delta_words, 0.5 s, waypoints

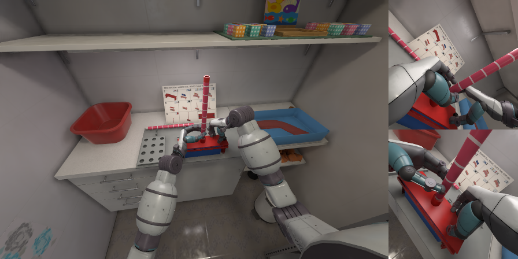R 130 561 552, 0 100 0, -52 0 85, 41, tips 21 27 153, 30 89 154, 6 88 154. L 42 495 535, 90 0 43, 43 0 -90, 27, tips 21 -36 152, 30 -84 155, 6 -84 155. Base. Head -8 42. Camera 1552, 0 67 74, 100 0 0

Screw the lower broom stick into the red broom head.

R down 15 away 1 tipaway 0 open 1t501500500i500501500m500502500 L left 5 down 3 near 16 tipaway 0 close 1t501500500i500500500m500500499 B500500500
